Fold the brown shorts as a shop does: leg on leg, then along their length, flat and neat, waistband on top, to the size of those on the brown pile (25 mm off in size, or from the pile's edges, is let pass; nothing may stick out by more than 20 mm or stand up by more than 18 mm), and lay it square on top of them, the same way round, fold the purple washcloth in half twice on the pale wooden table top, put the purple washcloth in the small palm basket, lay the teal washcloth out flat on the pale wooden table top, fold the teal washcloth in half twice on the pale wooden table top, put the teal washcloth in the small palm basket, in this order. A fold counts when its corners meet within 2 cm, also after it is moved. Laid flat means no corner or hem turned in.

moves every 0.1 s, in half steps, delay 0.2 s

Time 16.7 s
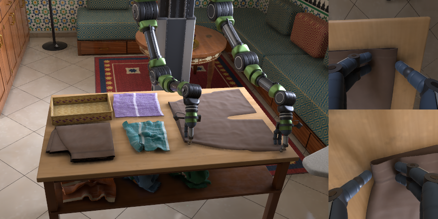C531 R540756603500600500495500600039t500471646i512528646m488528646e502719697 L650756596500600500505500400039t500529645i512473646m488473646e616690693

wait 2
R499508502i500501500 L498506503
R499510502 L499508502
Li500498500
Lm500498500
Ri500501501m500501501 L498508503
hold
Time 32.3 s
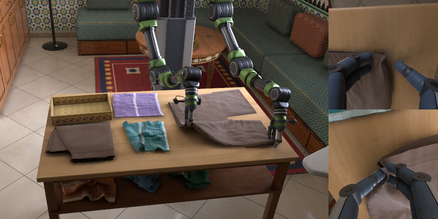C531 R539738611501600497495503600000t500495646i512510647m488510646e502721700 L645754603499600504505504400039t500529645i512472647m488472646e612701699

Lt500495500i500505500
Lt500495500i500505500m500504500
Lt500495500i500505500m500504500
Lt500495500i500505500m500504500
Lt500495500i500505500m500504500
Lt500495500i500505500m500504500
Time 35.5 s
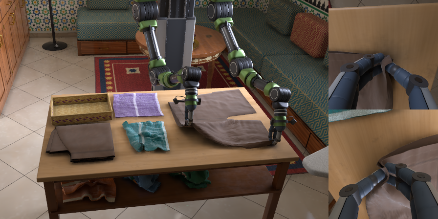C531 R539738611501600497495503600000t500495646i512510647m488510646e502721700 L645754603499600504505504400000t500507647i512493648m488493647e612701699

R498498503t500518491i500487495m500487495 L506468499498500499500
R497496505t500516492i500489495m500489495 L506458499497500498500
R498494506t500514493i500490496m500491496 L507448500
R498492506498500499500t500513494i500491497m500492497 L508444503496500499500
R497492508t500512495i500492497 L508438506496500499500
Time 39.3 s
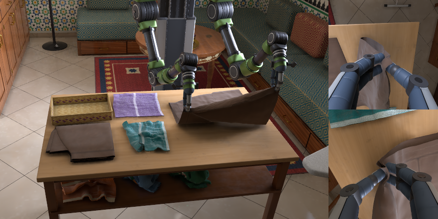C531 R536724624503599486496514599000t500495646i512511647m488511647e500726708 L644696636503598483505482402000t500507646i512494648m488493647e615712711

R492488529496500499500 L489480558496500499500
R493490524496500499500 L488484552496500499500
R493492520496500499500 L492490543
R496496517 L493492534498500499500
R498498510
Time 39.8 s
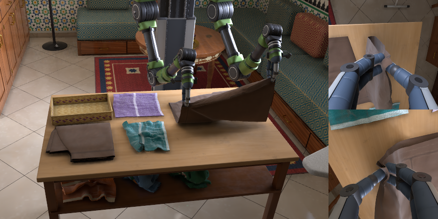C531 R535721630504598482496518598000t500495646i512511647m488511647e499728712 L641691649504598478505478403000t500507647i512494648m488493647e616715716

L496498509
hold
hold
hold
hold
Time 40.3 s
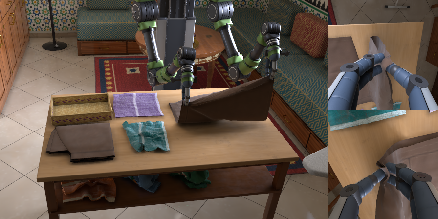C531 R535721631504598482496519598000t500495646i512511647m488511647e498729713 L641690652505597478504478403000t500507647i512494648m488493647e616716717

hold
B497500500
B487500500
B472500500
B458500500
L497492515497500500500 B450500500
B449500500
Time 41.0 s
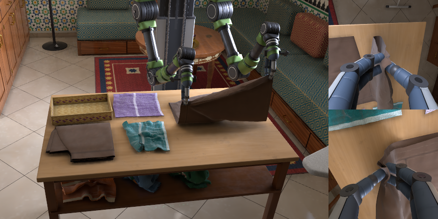C531 R535721634503598482496518598000t500495646i512511647m488511647e497729719 L640691654504598479504479402000t500507647i512494648m488493647e615716723

L498502499 B456500500
B470500500
B487500500
hold
hold
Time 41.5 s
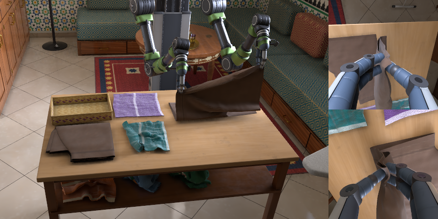C531 R529720662504598481496519598000t500495646i512511647m488511647e493729743 L635689683504597477504477403000t500507647i512494648m488493647e610716747

hold
hold
hold
hold
hold
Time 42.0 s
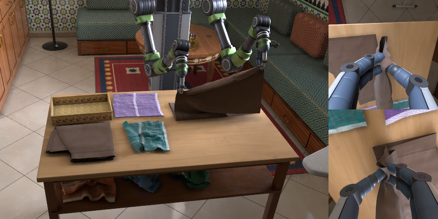C531 R530721660504598482496518598000t500495646i512511647m488511647e493729743 L635690681504597478504478403000t500507647i512494648m488493647e610716747

hold
hold
hold
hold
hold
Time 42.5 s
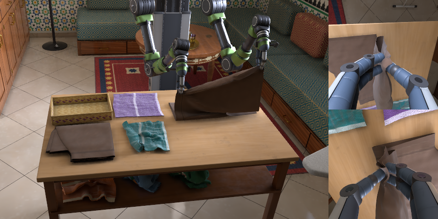C531 R530721661504598482496518598000t500495646i512511647m488511647e493729743 L635690682504597478504478403000t500507647i512494648m488493647e610717747

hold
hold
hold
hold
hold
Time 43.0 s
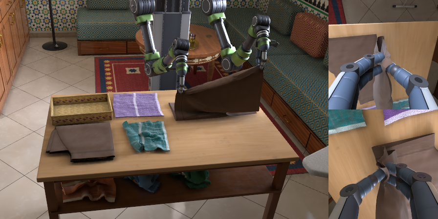C531 R530721661504598482496519598000t500495646i512511647m488511647e493729743 L635690682504597478504478403000t500507647i512494648m488493647e610717747

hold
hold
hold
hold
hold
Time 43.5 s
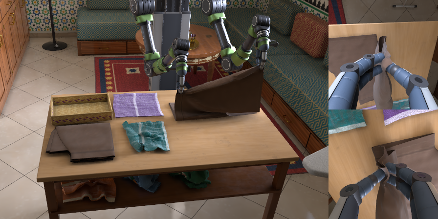C531 R530721661504598482496519598000t500495646i512511647m488511647e493729743 L635690682504597478504478403000t500507647i512494648m488493647e610717747

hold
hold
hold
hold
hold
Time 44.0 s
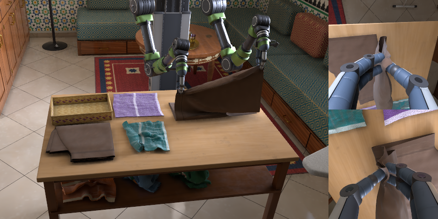C531 R530721661504598482496519598000t500495646i512511647m488511647e493729743 L635690682504597478504478403000t500507647i512494648m488493647e610717747

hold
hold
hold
L499502502
R499502502e500490500 Le499490502
Re497482505 Le494486508
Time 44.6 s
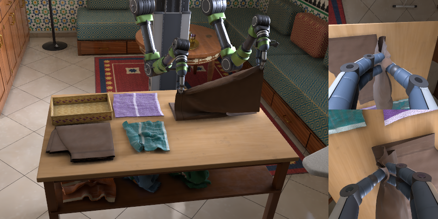C531 R530721661504598482496519598000t500495646i512511647m488511647e493729743 L635690682504597478504478403000t500507647i512494648m488493647e610717747

Re492474511 Le491482513
R496504502e490472515 L496502502e489480516
Re489468516 Le486476520
Re489464516 Le485474521
Re489460516 Le486472524
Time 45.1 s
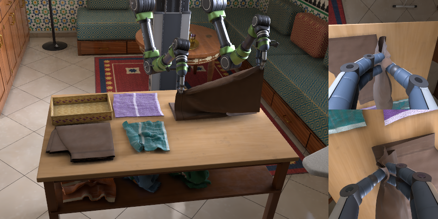C531 R530721661504598482496519598000t500495646i512511647m488511647e491725745 L635690682504597478504478403000t500507647i512494648m488493647e609715750

R499502502e489460516 L499500502e487470522
Re490462515 Le488472521
R499500502e492466511 Le490474518
Re494472508 Le492478511
L498498503
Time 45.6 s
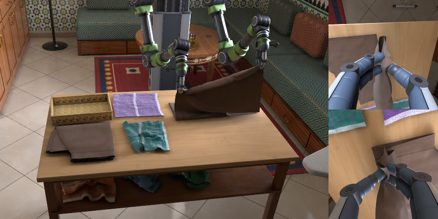C531 R530721661504598482496518598000t500495646i512511647m488511647e488717750 L635690682504597478504478403000t500507647i512494648m488493647e605709757

Re500488500 Le500488500
hold
L499500502
hold
hold
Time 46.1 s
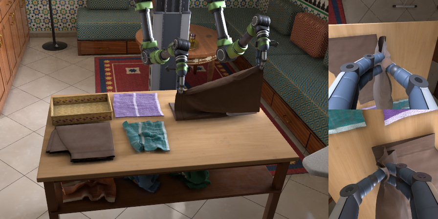C531 R530721661504598482496519598000t500495646i512511647m488511647e487714752 L635690682504597478504478403000t500507647i512494648m488493647e603707760

R498500503 L498498503
R495500507496500499500 L496498509498500499500
R495500511494500498500 L493500517
R494502515493500500500 L492502526
R494504515494500498500 L490504532
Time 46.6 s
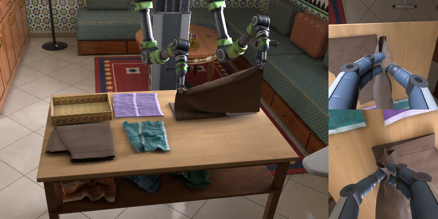C531 R529721661504598481496519598000t500495646i512511647m488511647e487714753 L635690682504597478504477403000t500507647i512494648m488493647e603707760

R495508518496500499500 L491508538502500501500
R493510520496500499500 L491512540
R494510523494500498500 L491514545
R493512524494500498500 L490518549504500501500
R493514527493500500500 L488520552
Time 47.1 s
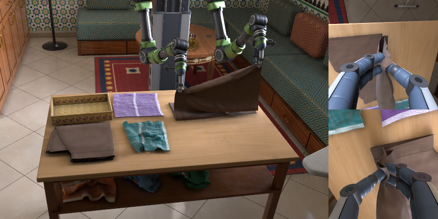C531 R529722665505597476496524597000t500495646i512511647m488511647e484715758 L633692690504597478504478403000t500507647i512494648m488493647e601709765

R493516527493500500500 L488524555504500501500
R494518530491500499500 L489528558504500501500
R494520530491500499500 L487530560
R493522531491500499500 L487534560504500501500
R494522530492500497500 L486538561
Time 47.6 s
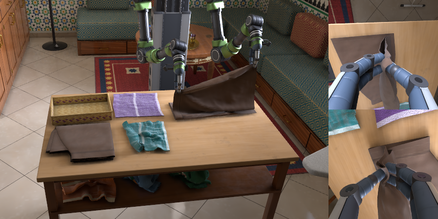C531 R527725671505595471496530595000t500495647i512511647m488511647e480717766 L631697702504598480505480402000t500507647i512494648m488493647e597713774

R492524529491500499500 L487544560
R492528529491500499500 L487546560503500500500
R492528529490500498500 L489550558504500501500
R493528527490500498500 L489554558
R494530525490498498500 L489558554502498501500
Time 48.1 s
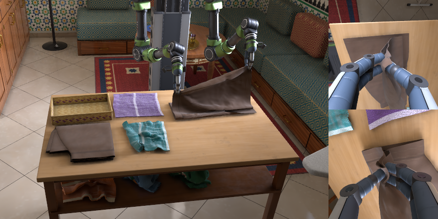C531 R526730677507593464496536593000t500495647i512511647m488511647e473719775 L628706715504598483505482402000t500507647i512494648m488493647e588717787

R496530524490496500500 L489560551497496500500
R494532523490496500500 L489562546493496500500
R495532521490496500500 L491562545488496499500
R496532519490496500500 L491562540487496498500
R496532517490496500500 L492562539485494497500
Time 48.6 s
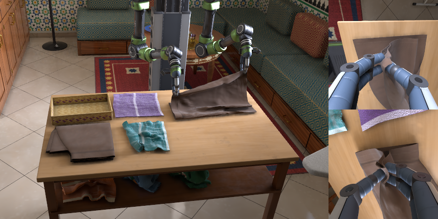C531 R525737682508590457495543590000t500495647i512511647m488511647e466718784 L626719727503598481507481402000t500507647i512494648m488493647e575718803

R495532514490496500500 L494560533487494498500
R496528512493496500500 L495544521491496499500
R499520509
R499510504497498500500 L500508503498500499500
hold
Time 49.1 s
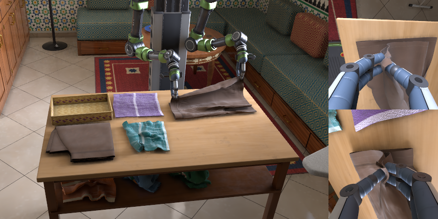C531 R524743685509587451492549587000t500495647i512511647m488511647e460717790 L624731733505596472510472405000t500507647i512494648m488493647e558714816

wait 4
L499502502
R499504502
hold
hold
hold
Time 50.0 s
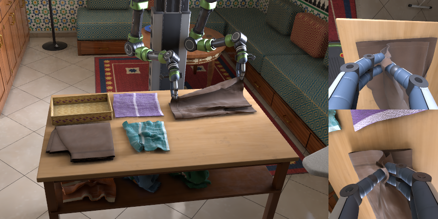C531 R524744685509586451491550586000t500495647i512511647m488511647e459717791 L624732733505596472510472405000t500507647i512494648m488493647e557714817

L500502500
R494502498500502500500 L496502495 B499501502
R486502495 L491502489500502500500 B498502505
R477500491500504500500 L482502480500504500500 B496504508
R468500487500506500500 L476502471500506500500 B495506511
R460500484500508500500 L470500462497506500500 B493508514
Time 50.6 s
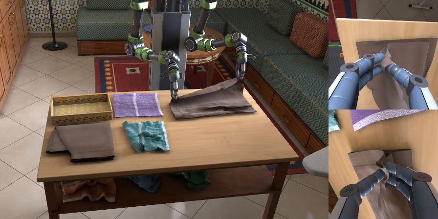C531 R524744685509587451491550586000t500495647i512511647m488511647e460717791 L624732733506596472510472405000t500507647i512494648m488493647e558714818

R452500481498508499500 L464500453497508500500 B492509516
R444500478498508499500 L459500447500508500500 B491509518
R438500476499510502500 L454500443500510500500 B490510520
R436502472499510502500 L450502438500510500500 B490511521
R434502473499510502500 L450502436497510500500 B490511522
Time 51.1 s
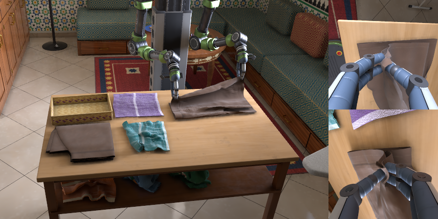C531 R525744686510586451491550586000t500495647i512511647m488511647e464717795 L625732734506596472510472405000t500507647i512494648m488493647e566715826

R432502472500510500500 L450502436499510502500 B490511522
R434502473500512500500 L449500437499510502500 B490511521
R435502474500510500500 L452500439500510500500 B490510520
R441502476499510502500 L454500443498510499500 B491509519
R446500477499508502500 L460502450500510500500 B492509517
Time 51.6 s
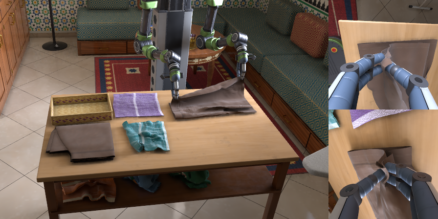C531 R526744686510587451491550586000t500495647i512511647m488511647e473716801 L625732734506596472511472405000t500507647i512494648m488493647e578717835

R453502479500508500500 L465500456499508502500 B493508514
R463502484500506500500 L472502463499506502500 B494506511
R471502489498506499500 L478500472 B496504508
R479502492 L484500484498504499500 B498503505
R488502496 L491500491
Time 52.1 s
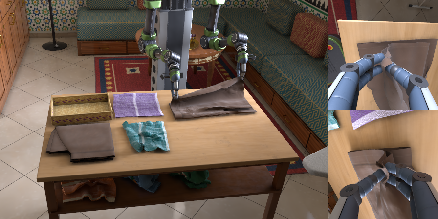C531 R525744686510587451491550586000t500495647i512511647m488511647e479716804 L625732734505596472510472405000t500507647i512494648m488493647e586718838

L497502498
hold
hold
hold
hold
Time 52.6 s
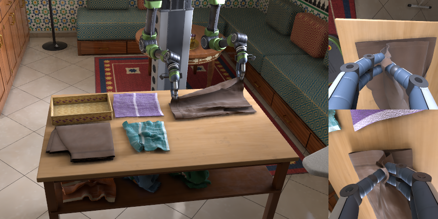C531 R524744685510586450492550586000t500495647i512511647m488511647e480716805 L625732733505596471509471405000t500507647i512494648m488493647e587718838

R501498496 L500496493
R502494490503502500500 L503490482500502500500
R503492482504504501500 L506484470
R504488476507504500500 L508480461503504500500
R505486472507504500500 L508476454503504500500
R506484467507504500500 L510472448503506500500
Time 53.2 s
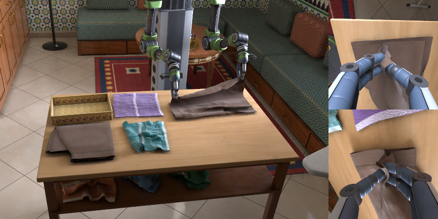C531 R525743684509587451493549587000t500495647i512511647m488511647e482717803 L625730730505596471509471405000t500507647i512494648m488493647e589718835

R505482465510506500500 L511468442503506500500
R508478461510506500500 L512464438503506500500
R508476457510506500500 L512460430504506498500
R511476454512506501500 L513458426504506498500
R510474451513508499500 L515456423504506498500
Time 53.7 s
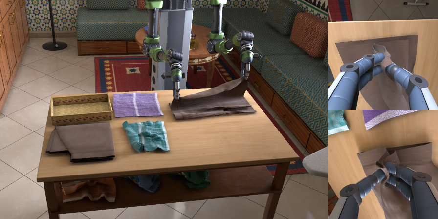C531 R526739675507590458496542591000t500495647i512511647m488511647e487718792 L628723716504596474504474404000t500507647i512494648m488493647e595718819

R508474450513508499500 L515454420503506500500
R508472450513508499500 L516452418503508500500
R508472450513508499500 L514452417503508500500
R510472448513508499500 L516452418503508500500
R510472448513506499500 L516454418503506500500
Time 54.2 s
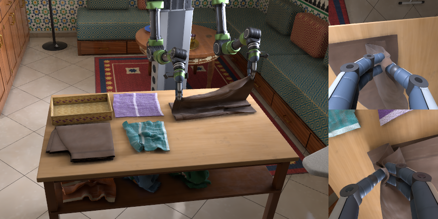C531 R529733664505594467502533594000t500495646i512511647m488511647e494718775 L631713698504597477499477403000t500507647i512494648m488493647e603712798

R508474450512506501500 L515454420504506498500
R509474452512506501500 L514456424504506498500
R507476456512508501500 L513458429501508498500
R507476459510508500500 L513460433501506498500
R508478461510506500500 L512462438501506498500
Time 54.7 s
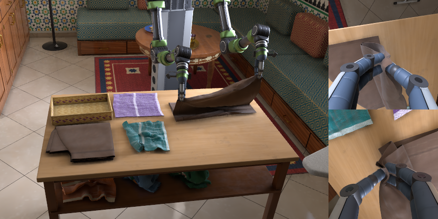C531 R531727652504597476507523597000t500495646i512511647m488511647e501713758 L635702679504598481493481402000t500507647i512494648m488493647e609701778

R508480464508504499500 L510466444501506498500
R506482470507504500500 L508470450
R504486473507504500500 L508474457500504500500
R503488478 L507478466
R503490482504504501500 L507484473500502500500
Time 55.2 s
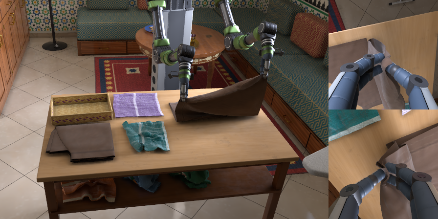C531 R533723644503598483511517598000t500495646i512511647m488511647e505707745 L637695666504598482489482402000t500507647i512494648m488493647e613689765

L503490485
hold
hold
L500500503500500500500
L500500503
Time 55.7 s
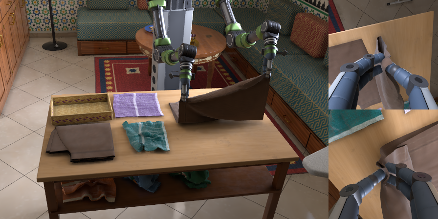C531 R533721640502599486513513598000t500495646i512511647m488511647e507704740 L638692660503598482488483402000t500507647i512494648m488493647e614683760

hold
hold
hold
hold
hold
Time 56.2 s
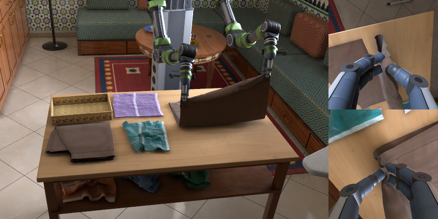C531 R533721640502599486513514598000t500495646i512511647m488511647e507704740 L638692660503598483488483402000t500507647i512494648m488493647e615683760

L500500503
hold
hold
hold
hold
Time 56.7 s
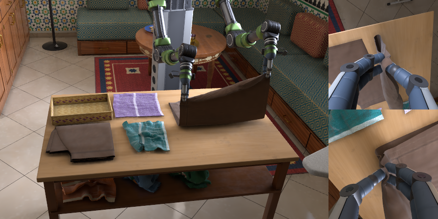C531 R533721640502599486513514598000t500495646i512511647m488511647e507704740 L638692661503598483488483402000t500507647i512494648m488493647e615683760

hold
hold
hold
hold
hold
hold
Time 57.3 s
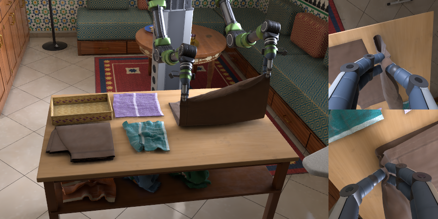C531 R533721640502599486513514598000t500495646i512511647m488511647e507704740 L638692661503598483488483402000t500507647i512494648m488493647e615683760

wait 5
R498504506498498499500 L499506509
R499506509 L499512516498500499500
R498510513496498499500 L497518522
R497512518 L496522527496498499500
R496514519494498501500 L495526531
R495516521494498501500 L495532535494498501500
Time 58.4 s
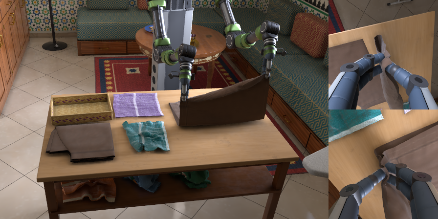C531 R533722641503599485512515598000t500495646i512511647m488511647e506705742 L638693662504598482487483402000t500507646i512494648m488493647e614685762

R496518524493498500500 L492534539494498501500
R496520527493496500500 L491538540493498500500
R495522528491496499500 L491540545493496500500
R494522530491496499500 L491542548493496500500
R494524533491496499500 L490546552493496500500
